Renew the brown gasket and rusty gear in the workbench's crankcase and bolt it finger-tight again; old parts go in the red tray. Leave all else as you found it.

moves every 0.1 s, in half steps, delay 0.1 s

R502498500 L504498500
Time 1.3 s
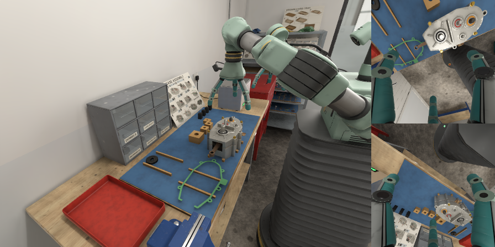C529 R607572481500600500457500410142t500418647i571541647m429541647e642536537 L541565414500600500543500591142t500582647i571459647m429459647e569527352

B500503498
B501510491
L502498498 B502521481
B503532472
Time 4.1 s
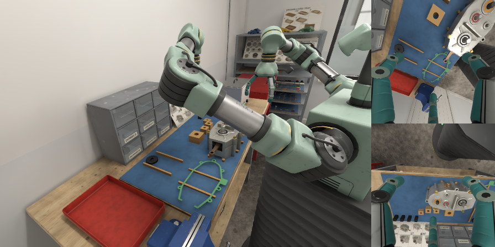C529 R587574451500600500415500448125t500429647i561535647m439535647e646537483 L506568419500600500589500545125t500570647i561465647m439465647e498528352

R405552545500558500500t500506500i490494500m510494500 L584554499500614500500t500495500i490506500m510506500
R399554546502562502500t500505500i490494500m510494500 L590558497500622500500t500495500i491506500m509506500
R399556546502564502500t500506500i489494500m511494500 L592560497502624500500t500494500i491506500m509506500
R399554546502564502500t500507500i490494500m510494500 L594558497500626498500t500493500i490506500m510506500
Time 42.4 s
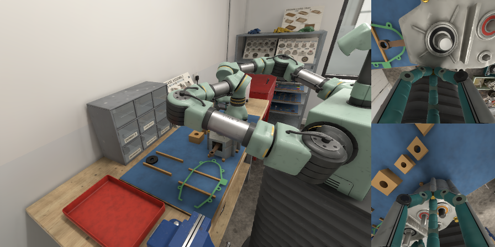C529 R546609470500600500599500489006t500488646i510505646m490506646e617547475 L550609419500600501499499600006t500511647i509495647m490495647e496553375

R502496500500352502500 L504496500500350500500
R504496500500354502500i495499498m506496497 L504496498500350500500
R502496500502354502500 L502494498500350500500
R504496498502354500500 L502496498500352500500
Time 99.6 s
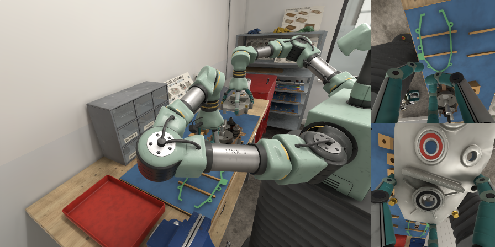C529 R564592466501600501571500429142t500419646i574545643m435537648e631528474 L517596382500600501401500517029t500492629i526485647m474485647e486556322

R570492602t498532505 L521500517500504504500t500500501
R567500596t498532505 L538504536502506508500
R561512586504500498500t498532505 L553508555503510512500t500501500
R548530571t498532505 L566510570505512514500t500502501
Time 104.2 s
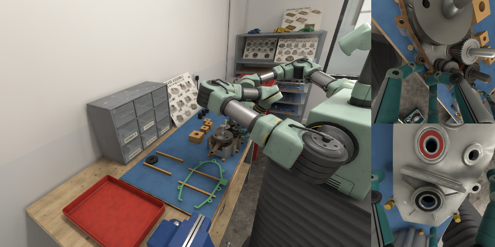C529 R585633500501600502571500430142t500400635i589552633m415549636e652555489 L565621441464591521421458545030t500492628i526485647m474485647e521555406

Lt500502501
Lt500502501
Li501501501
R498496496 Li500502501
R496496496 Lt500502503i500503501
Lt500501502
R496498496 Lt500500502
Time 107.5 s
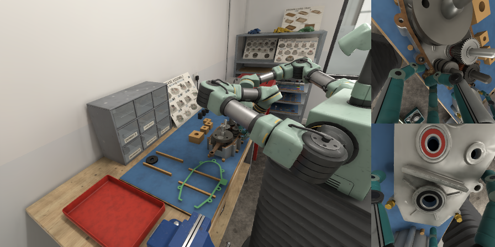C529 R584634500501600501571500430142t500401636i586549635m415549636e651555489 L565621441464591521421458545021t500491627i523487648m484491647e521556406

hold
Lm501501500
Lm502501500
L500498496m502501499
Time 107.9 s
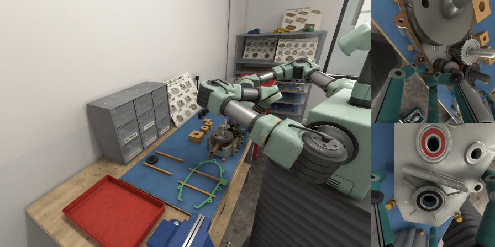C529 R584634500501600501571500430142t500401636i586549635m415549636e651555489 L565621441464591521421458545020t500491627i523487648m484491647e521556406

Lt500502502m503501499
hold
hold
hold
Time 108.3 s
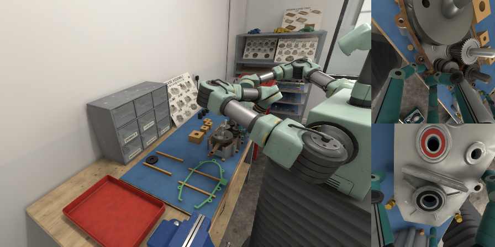C529 R584634500501600501571500430142t500401636i586549635m415549636e651555489 L565621441464591521421458545019t500491628i523487648m485491647e521556406

L498500498t500501500
hold
hold
hold
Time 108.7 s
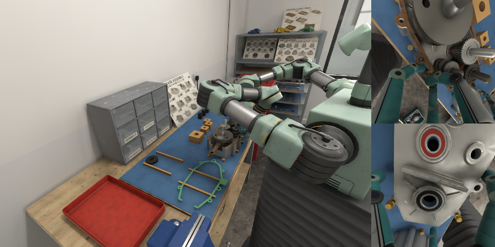C529 R584633500501600501571500430142t500401636i586549635m415549636e651555489 L565621441464591521421458545019t500491627i523487648m486492647e521556406

hold
hold
hold
hold
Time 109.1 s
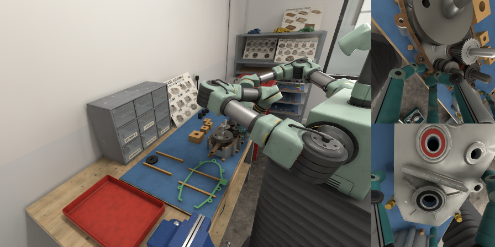C529 R584634500501600501571500430142t500401636i586549635m415549636e651555489 L565621441464591521421458545019t500491627i523487648m486492647e521556406

hold
L500498496
hold
hold
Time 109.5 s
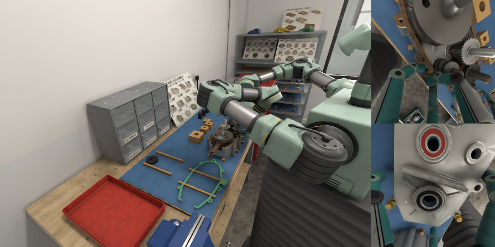C529 R584634500501600501571500430142t500401636i586549635m415549636e651555489 L565621441464591521421458545019t500491627i523487648m486492647e521556406

Lt500500501
Lm502502499
Lt500499501
hold
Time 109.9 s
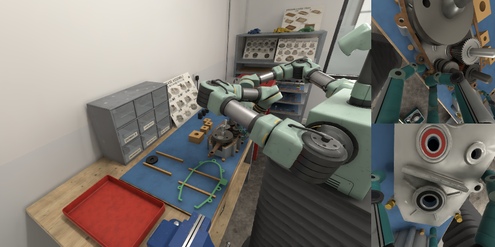C529 R584634500501600501571500430142t500401636i586549635m415549636e651555489 L565621441464591521421458545019t500491627i523487648m486492647e521556406

Lt500500501
hold
hold
hold
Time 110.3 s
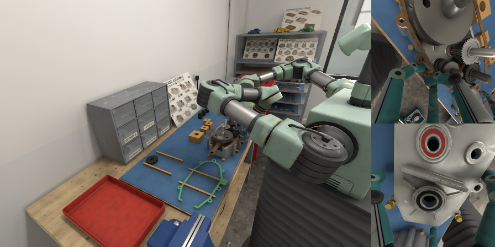C529 R584633500501600501571500430142t500401636i586549635m415549636e651555489 L565621441464591521421458545019t500490628i523487648m486492647e521556406

hold
hold
hold
hold
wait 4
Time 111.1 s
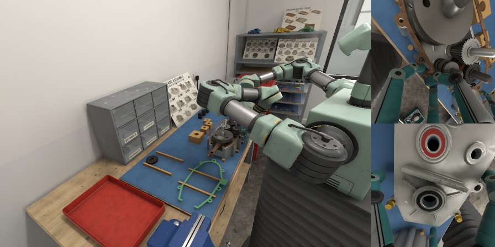C529 R584634500501600501571500430142t500401636i586549635m415549636e651555489 L565621441464591521421458545019t500490628i523487648m486493647e521556406

hold
Lm501499500
Lt500501501
Lt500502502
Lt500503503m502500499
hold
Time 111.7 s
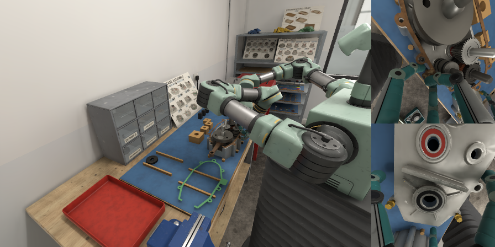C529 R584634500501600501571500430142t500401636i586549635m415549636e651555489 L565621441464591521421458545019t500491628i523487648m486492647e521556406

Lt500501500
L498500498
hold
hold
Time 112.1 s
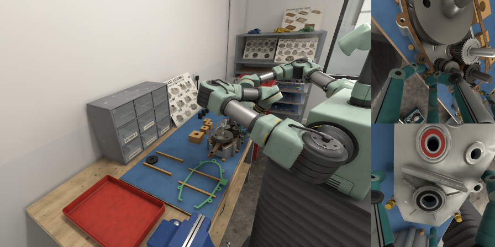C529 R584634500501600501571500430142t500401636i586549635m415549636e651555489 L565621441464591521421458545019t500491627i523487648m486492647e521556406

Lm500501500
Lm500502500
hold
hold
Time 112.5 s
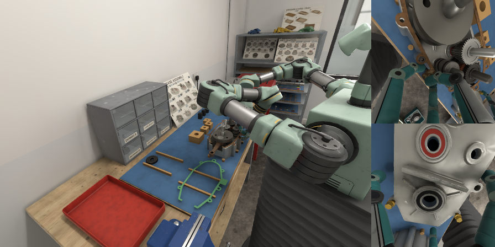C529 R584634500501600501571500430142t500401636i586549635m415549636e651555489 L565621441464591521421458545019t500491627i523487648m486492647e521556406

Lm502501499
hold
hold
hold
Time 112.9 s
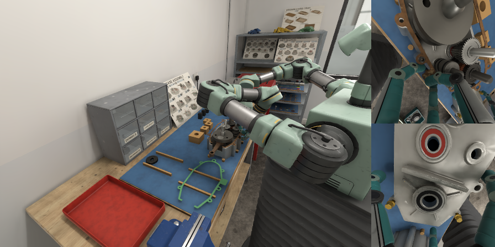C529 R584634500501600501571500430142t500401636i586549635m415549636e651555489 L565622441464591521421458545018t500491627i523487648m486493647e521556406

hold
hold
hold
Li499500501m501499500
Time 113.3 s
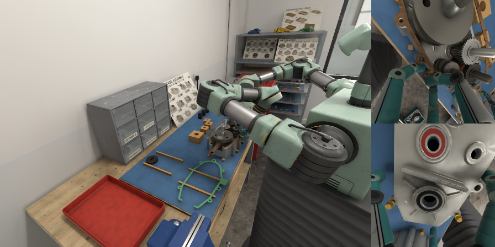C529 R584634500501600501571500430142t500401636i586549635m415549636e651555489 L565622441464591521421458545018t500491627i523487648m486493647e521556406

Lt500501502
Lt500501500
Li499501500
Lt500501500i499501500
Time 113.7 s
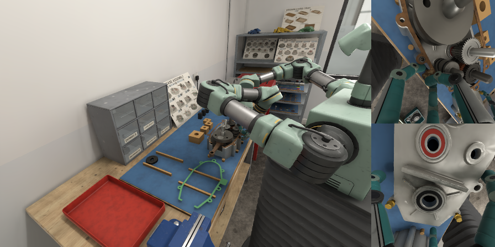C529 R584633500501600501571500430142t500401636i586549635m415549636e651555489 L565621441464591521421458545018t500491627i523487648m486492647e521556406

Li499501500m501501499
Li499501500
Li498501500
Lm501502500
hold
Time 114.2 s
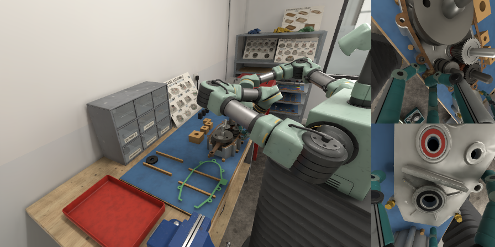C529 R584634500501600501571500430142t500401636i586549635m415549636e651555489 L565621441464591521421458545017t500491626i521488648m487492646e521556406

Li498501499m500501500
hold
hold
Li499501500m500499500
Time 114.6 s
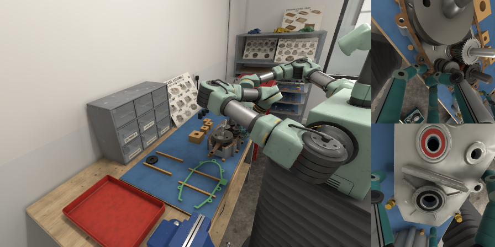C529 R584634500501600501571500430142t500401636i586549635m415549636e651555489 L565622441464591521421458545015t500491626i519489648m486493647e521556406

hold
hold
hold
hold
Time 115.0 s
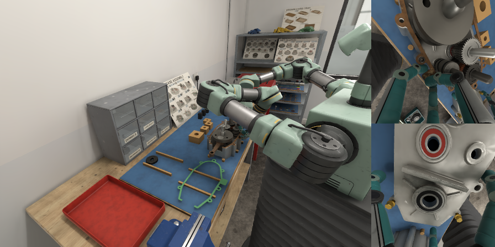C529 R584634500501600501571500430142t500401636i586549635m415549636e651555489 L565622441464591521421458545015t500491627i518490648m486492647e521556406

hold
Li498501500m501501500
hold
hold
Li498501499
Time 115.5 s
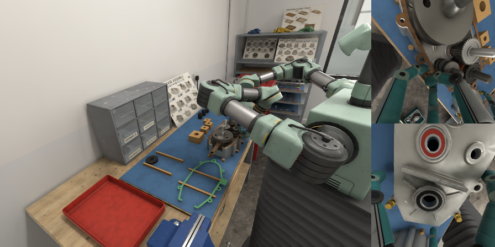C529 R584633500501600501571500430142t500401636i586549635m415549636e651555489 L565621441464591521421458545014t500491627i517490648m486492647e521556406

Li498501499m500500499
Lm499500500
hold
Lm500500499
Lm501500499
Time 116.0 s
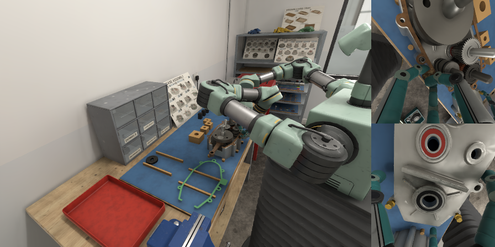C529 R584634500501600501571500430142t500401636i586549635m415549636e651555489 L565621441464591521421458545013t500491626i516491647m486492647e521556406

Li498500500
Lm501500500
hold
Lt500502502i498501499
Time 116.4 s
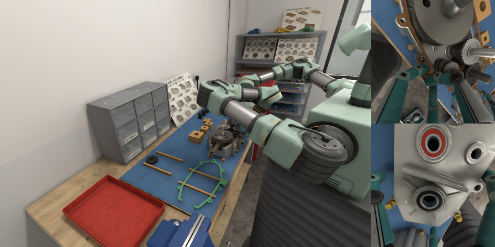C529 R584634500501600501571500430142t500401636i586549635m415549636e651555489 L565622441464591521421458545013t500491626i515491647m486492647e521556406

hold
Lt500501502i498502499
hold
Lt500500501
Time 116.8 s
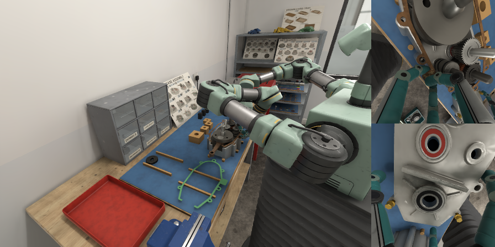C529 R584633500501600501571500430142t500401636i586549635m415549636e651555489 L565621441464591521421458545012t500491627i514492647m486492647e521556406

L500496498
hold
L498492498
L498490498i499500500
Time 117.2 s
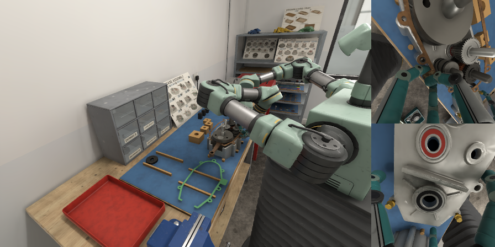C529 R584634500501600501571500430142t500401636i586549635m415549636e651555489 L565621441464591521421458545012t500491627i514492647m486492647e521556406

L498488496i498500500m502501500
L500490496
L500490496
L500490496
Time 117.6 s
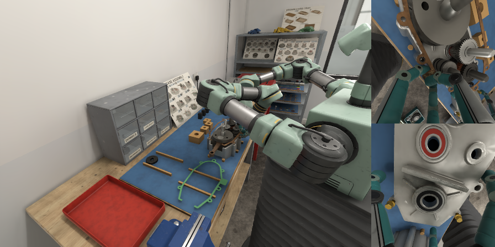C529 R584634500501600501571500430142t500401636i586549635m415549636e651555489 L565620441464591521421458545012t500491627i514492647m486492647e521555406

L500488498t500501500m501501499
L500488496
L500486498
L500484496
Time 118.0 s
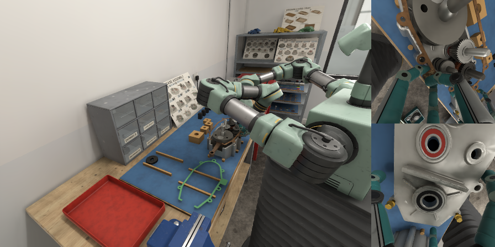C529 R584634500501600501571500430142t500401636i586549635m415549636e651555489 L565618441464591521421458545011t500491627i514492647m486492647e521553405

L500482498
L498482496
hold
hold
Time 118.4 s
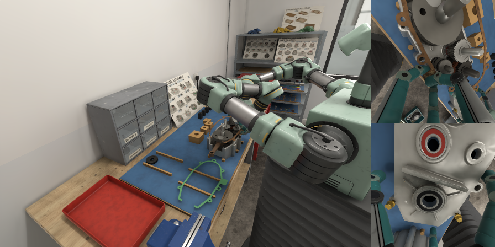C529 R584634500501600501571500430142t500401636i586549635m415549636e651555489 L565616441464591521421458545011t500491627i514492647m486493647e521552405

hold
L500498498
hold
L500492498
L500480496
L500462496
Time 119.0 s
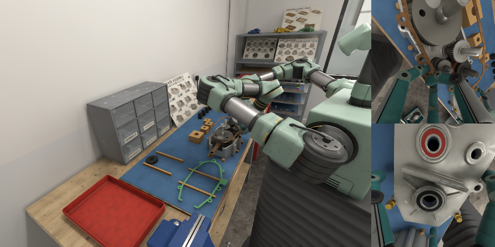C529 R584634500501600501571500430142t500401636i586549635m415549636e651555489 L565615441464591521421458545011t500492627i514492647m486492647e521551405

L500444496e497472488
L500430498500500498500
L498422496498500498500
L489428487498498498500
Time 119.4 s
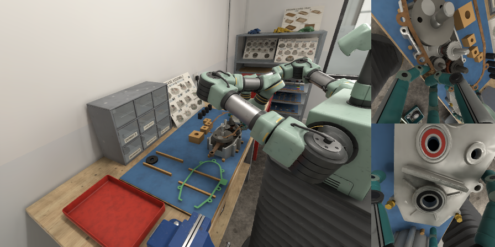C529 R584634500501600501571500430142t500401636i586549635m415549636e651555489 L565606441464591521421459545011t500491627i514492647m486492647e521544402

L472448468498490500500
L451470449500480500500
L434486432500474500500
L424492423500470500500
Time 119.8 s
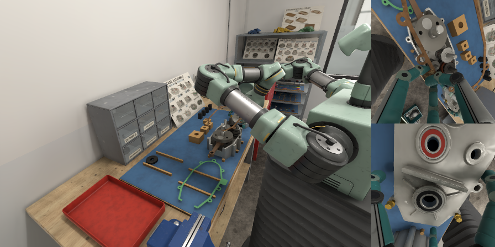C529 R585633500501600501571500430142t500401636i586549635m415549636e651555489 L561598437464591518419459542011t500491627i514492647m486492647e519540398

L420498421500468500500
L420500423500468500500
L418502425500468500500
L414504429500468500500
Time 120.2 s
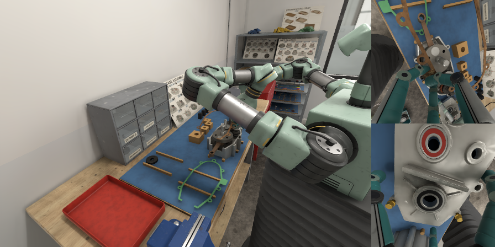C529 R584633500501600501571500430142t500401636i586549635m415549636e651555489 L548598424461591512412460526011t500491627i514492647m486492647e508540387

L410508433498466500500
L405510438498466500500
L403512442498464500500
L401512446500464500500
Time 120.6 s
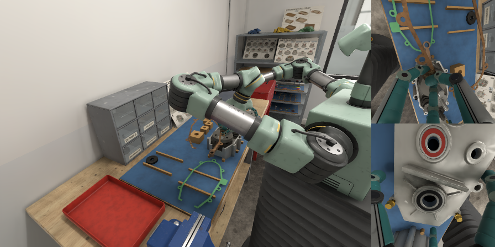C529 R584633500501600501571500430142t500401636i586549635m415549636e651555489 L530599411460592503408460507011t500492627i514492647m486492647e496543367

L401514448500464500500
L399514450500464500500
L399516450500464500500
L399516452500464500500
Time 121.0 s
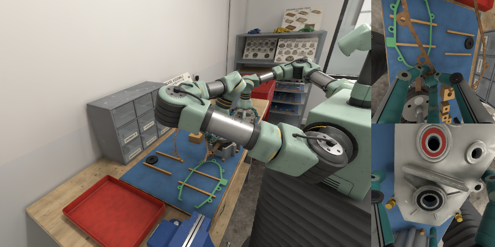C529 R584633499501600501571500430142t500401636i586549635m415549636e651555489 L515602404461592495409461489011t500492627i514492647m486492647e490545355

L401516452500464500500
L401516452500464500500
L401516452500464500500
L401516452500466500500
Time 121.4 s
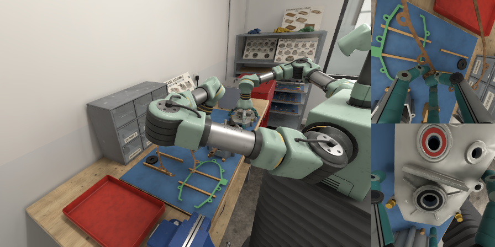C529 R584633499501600502571500430142t500401636i586549635m415549636e651555489 L497605395464592487413462470011t500491627i514492647m486492647e487549340

L401514452500466500500
L401514452500466500500
L401514452500464500500
L401516452500464500500
